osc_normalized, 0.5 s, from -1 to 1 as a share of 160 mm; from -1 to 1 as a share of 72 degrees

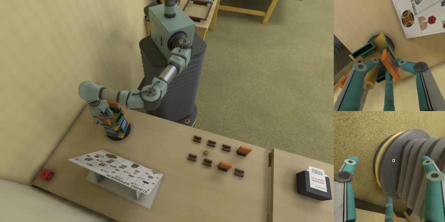R -78 -313 407, -12 48 -87, 42 82 39, 142, tips 0 -82 147, 71 41 147, -71 41 147. L 584 298 979, 3 3 -100, 70 71 4, 23, tips 0 21 146, 16 -10 146, -16 -10 146. Base. Camera 470 894 1820, -22 -48 -85, -90 44 -1

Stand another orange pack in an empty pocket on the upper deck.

[0.000, 0.000, 0.000, 0.000, 0.000, 0.000, -1.00, 0.000, 0.000, 0.000, 0.000, 0.000, 0.000, 0.000, 0.000, 0.000, 0.000, 0.004, 0.042, 0.000, 0.000, 0.000, 0.50, 0.000, 0.012, 0.004, 0.008, -0.004, 0.004, -0.013, -0.004, 0.003, 0.000, 0.000, 0.000]
